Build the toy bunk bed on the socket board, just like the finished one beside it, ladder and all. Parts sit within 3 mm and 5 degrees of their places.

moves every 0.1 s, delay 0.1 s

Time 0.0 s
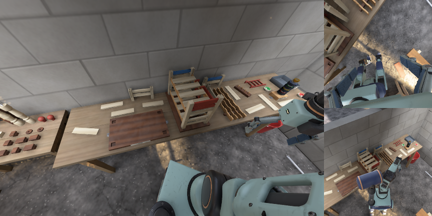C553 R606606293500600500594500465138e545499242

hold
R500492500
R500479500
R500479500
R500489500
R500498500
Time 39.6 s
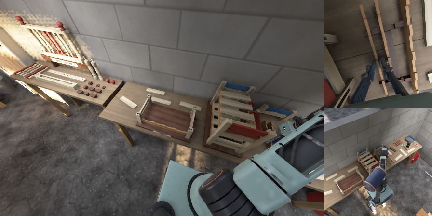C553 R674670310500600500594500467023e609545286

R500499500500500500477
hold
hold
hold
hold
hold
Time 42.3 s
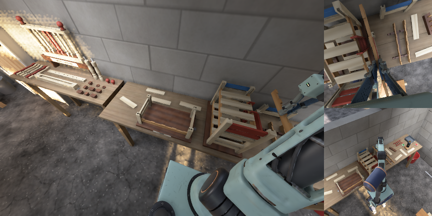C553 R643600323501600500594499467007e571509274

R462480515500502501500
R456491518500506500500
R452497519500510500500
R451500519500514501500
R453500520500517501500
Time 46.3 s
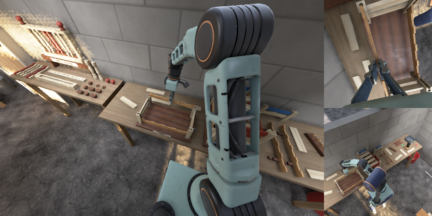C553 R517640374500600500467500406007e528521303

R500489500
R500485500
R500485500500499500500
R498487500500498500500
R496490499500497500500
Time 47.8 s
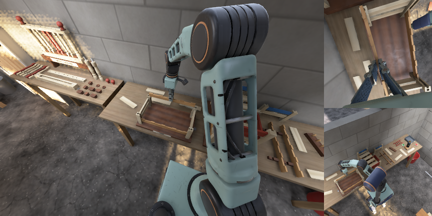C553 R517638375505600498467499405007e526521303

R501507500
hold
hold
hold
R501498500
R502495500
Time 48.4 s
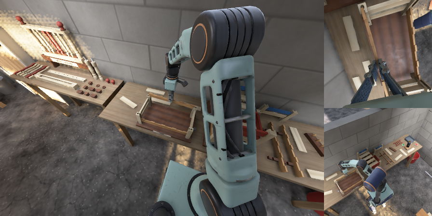C553 R517640375504600498468499405007e526522304

hold
R500498500
hold
hold
R500501500500500499500
R499503500499500498500
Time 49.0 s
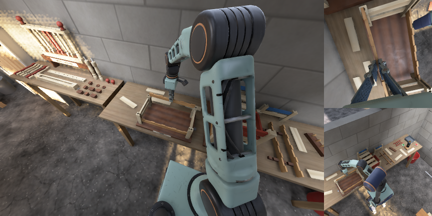C553 R517639375505600498467499405007e526521303

R499505500499500498500
R499505501499500498500
R500505501500500497500
R499504500500500497500
hold
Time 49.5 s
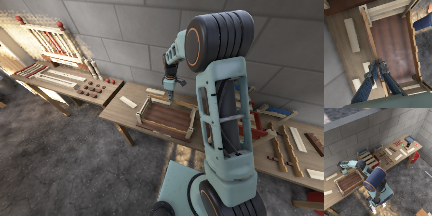C553 R517641375509600496467499406007e524523305

R500501500
hold
hold
R500509500
R500519500
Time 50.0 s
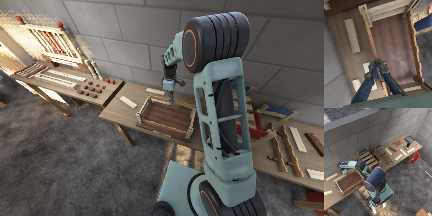C553 R517642375510599496467500405007e523524306

R500525500
R500525500500500501500
R500524500
R500520501
R500516500
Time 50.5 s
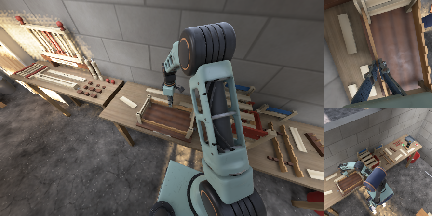C553 R517655375510599496467499406007e521530311

R500512500500500500519
R500507500
hold
hold
hold
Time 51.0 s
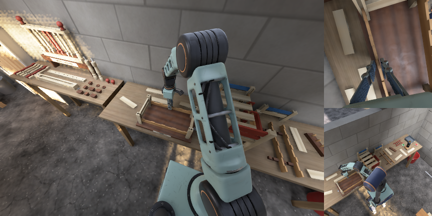C553 R517659375509599496467499406026e521532312

hold
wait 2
R500489500
R501477499500500500534
R508470498
R518471496
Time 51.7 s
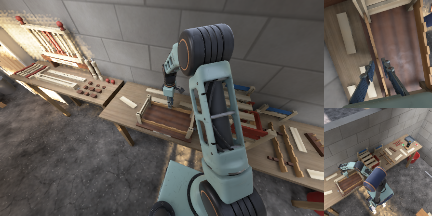C553 R517653375509599496467499405031e522529310

R532473493500499501500
R542476490
R548476489500499501500
R547477488
R547477487500499500500
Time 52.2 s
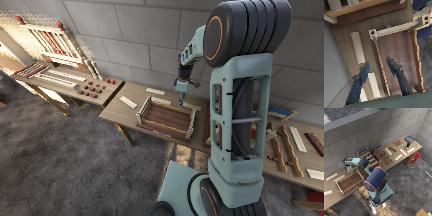C553 R537639370508600497469500405060e531519301

R546477485500499500500
R546477483500499500500
R545477482499499500500
R546476481499499500500
R544477480500499501500
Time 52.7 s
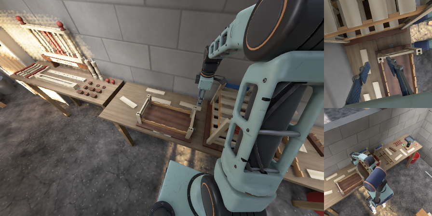C553 R562626361507600497471500404060e542511290

R544479479500499501500
R546482478500499500500
R547489477500499500500
R548494476500499500500
R548497476500499500500
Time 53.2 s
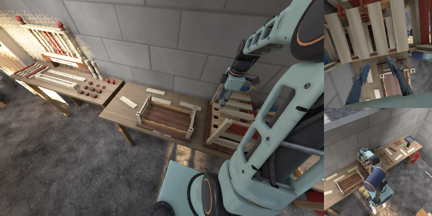C553 R587617349506600498473500404060e549506280

R548497475500499500500
R548498473500499501500
R547498472
R547498472500499500500
R546499471500498500500
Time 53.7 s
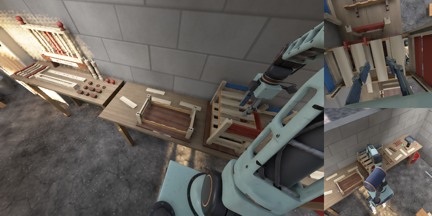C553 R612616334504600499474500403060e556506277

R545500470
R545500470500499500500
R545502470
R544506469500499500500
R541515470
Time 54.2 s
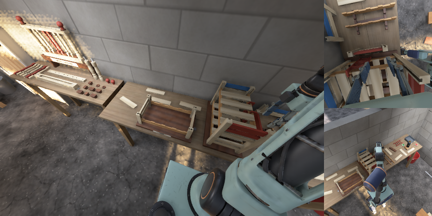C553 R637616318503600499477500403060e566508276

R539523471500499500500e530512502
R537529472
R536531471500499500500
R532533472
R530535474500499500500
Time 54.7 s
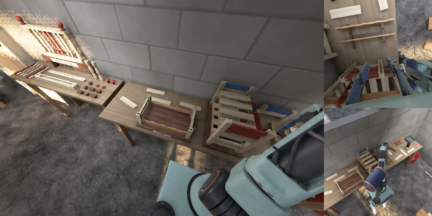C553 R657630302501600499479500402060e582515277

R528537474
R528538473
R527538472500499499500
R526537473501499500500
R524533476
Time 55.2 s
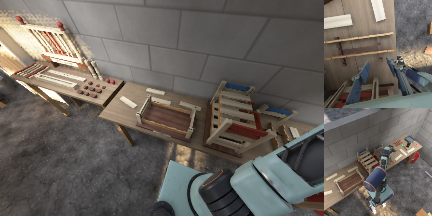C553 R672650287501600499480499402060e599527277

R519527480
R510515489
R503505496
R501499501500499499500
hold
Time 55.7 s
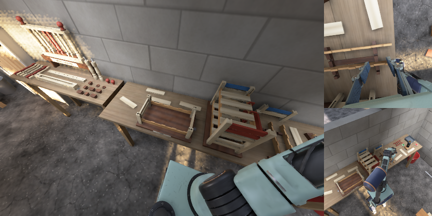C553 R678660280500600500480500402060e609536273

hold
hold
B500497500
B500493500
B500487500
B500482500
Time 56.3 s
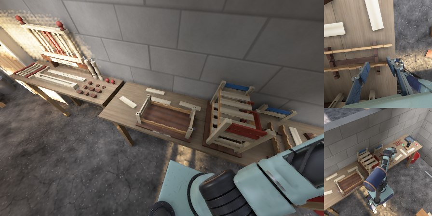C553 R678659280501600500481500402060e609536273

B500476500
B500472500
B501469500
B501467499
B501465499
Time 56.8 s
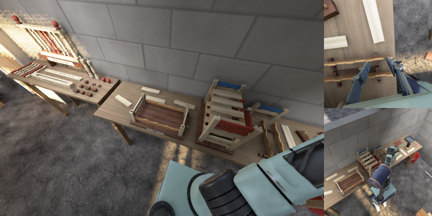C553 R678660280501600500481500402060e608536274

B500464500
B500464500
B500464500
B501465500
B501468500
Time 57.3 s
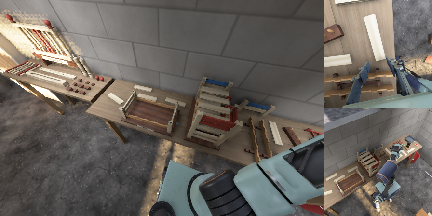C553 R678660280501600500481500402060e609536274

B500470500
B500474500
B500479500
B501483500
B500489500
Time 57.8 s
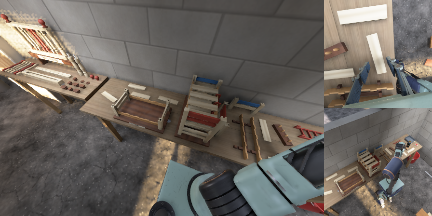C553 R678660281501600500481500402060e608536274

B500494500
hold
hold
hold
hold
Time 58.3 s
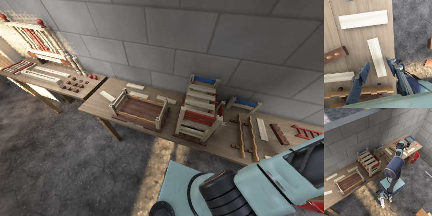C553 R678660280501600500481500402060e609536273

hold
R499512501
R498523501500501500500
R498528501
R499524501
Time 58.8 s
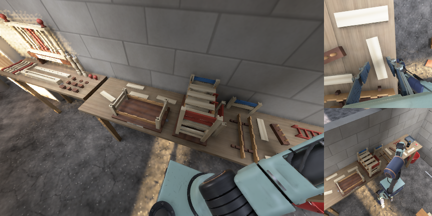C553 R678666281501600500480500402060e610538274

R499519501
R499514500
R500508500
hold
hold
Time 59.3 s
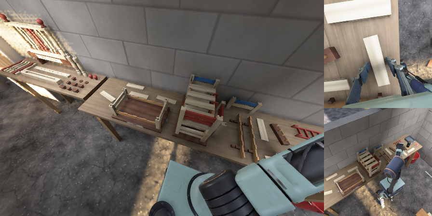C553 R677674281501600500480500402060e613543275

R500499500500500500460
R500500500500500500460
R500500500500500500460
R500500500500500500460
R500500500500500500460
R500500500500500500490
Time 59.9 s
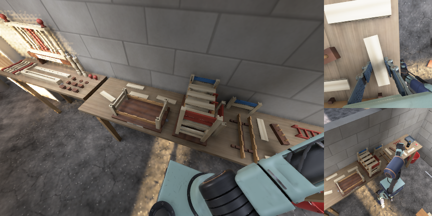C553 R678674281501600500480500402043e613543275

R500500500500500500490
R500500500500500500490
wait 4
R499492501
R497483503
R490475510
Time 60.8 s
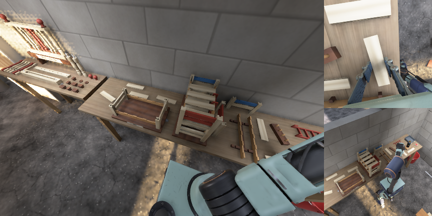C553 R677672282501600500480500402043e612543275

R482471519
R475468528
R470469533500499501500
R467471535
R465472536500498501500
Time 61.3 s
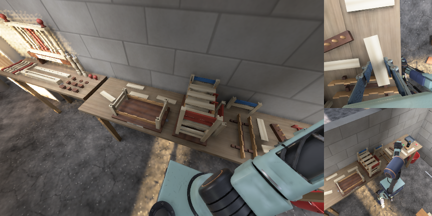C553 R664654296501600500481500402043e597528281

R464472535
R464473533500498501500
R463472532500497501500
R462472532500496500500
R462472531500496500500
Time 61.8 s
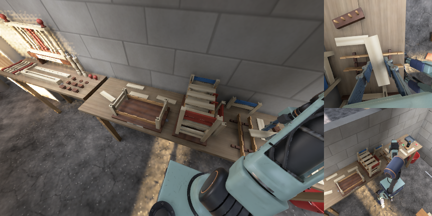C553 R646640313501600500485500401043e583519283

R460472530500496501500
R460472527500496501500
R458472527500495501500
R456474526500493501500
R456476526500491501500
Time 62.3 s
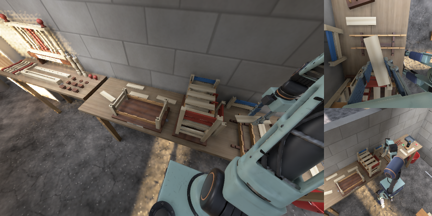C553 R624625329501600500494500400043e567510281

R455477526500488500500
R453480526500486500500
R451486526500484501500
R451492526500483501500
R450496526500482501500
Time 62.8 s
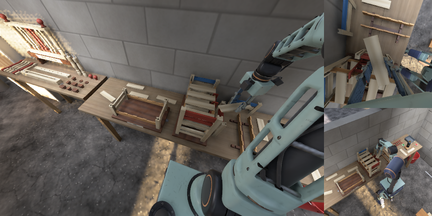C553 R599615343501600500519500402043e556506277

R448498525500481500500
R449500524500482500500
R448500523500483501500
R448501522500483501500
R448500521501482501500
